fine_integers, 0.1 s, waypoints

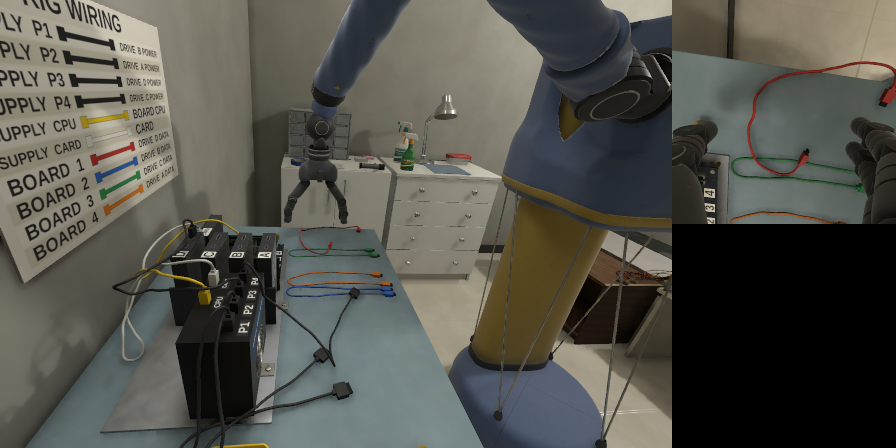R -62 -881 874, 0 0 -100, -11 99 0, 147, tips 0 -86 177, 15 84 178, -15 84 179. Base. Camera 787 -901 1231, -91 9 -41, 7 100 7
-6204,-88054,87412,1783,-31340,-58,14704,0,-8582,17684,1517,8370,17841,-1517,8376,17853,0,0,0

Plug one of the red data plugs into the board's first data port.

-9603,-81187,85926,795,-31172,-71,12126,0,-7365,17680,1517,6834,17838,-1517,6857,17849,-3,-5,-1
